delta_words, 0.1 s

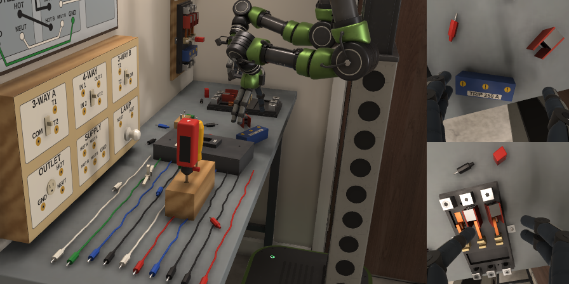R 98 529 1996, -1 100 1, 37 0 93, 65, tips 0 -42 145, 12 41 147, -12 40 147. L 138 559 1630, 0 100 0, 60 0 80, 126, tips 0 75 146, 12 -74 146, -12 -74 147. Base. Camera 1492, 1 38 93, 100 -4 0

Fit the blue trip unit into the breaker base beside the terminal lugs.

R left 5 down 11 away 5 tipaway 0 close 1t500500500i500500500m500500499 L right 9 down 22 near 37 tipnear 1 cw 2 close 1t500500500i500500501m500500500 B500500500
